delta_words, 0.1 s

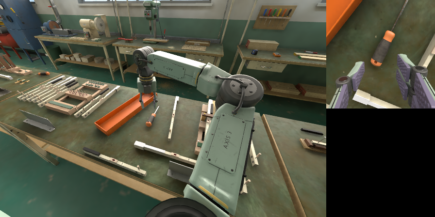R -76 405 498, 0 100 -1, 99 1 15, 52. Base. Camera 539, 0 66 75, 100 0 0

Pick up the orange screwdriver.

R right 11 down 33 away 26 tipaway 1 cw 21
